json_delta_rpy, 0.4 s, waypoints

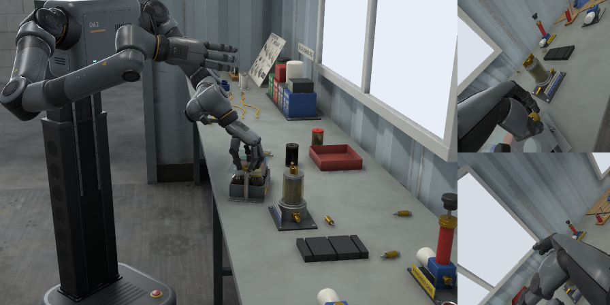R 613 -67 473, -8 97 -22, 100 7 -7, 96, tips 17 -13 122, 29 106 123, 6 107 125, -18 107 121. L 619 69 117, 0 0 -100, -94 -33 0, 19, tips 18 -29 124, 25 -62 125, 6 -69 125, -13 -40 67. Base. Camera 1547 -1156 692, -60 73 -33, 78 63 0

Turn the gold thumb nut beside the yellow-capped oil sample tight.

{"right": {"position": {"x": 0.4, "y": 1.6, "z": 0.0}}, "left": {"position": {"x": -1.3, "y": 2.0, "z": -1.0}, "rotation": {"roll": -0.4, "pitch": -0.1, "yaw": -42.1}, "grip": 0.01, "thumb": {"thumb_x": 0.5, "thumb_y": -15.1, "thumb_z": -5.4}, "index": {"index_x": 0.0, "index_y": 5.7, "index_z": -2.5}, "middle": {"middle_x": 0.0, "middle_y": 8.2, "middle_z": -3.1}, "ring": {"ring_x": 0.0, "ring_y": 0.0, "ring_z": -3.8}}}
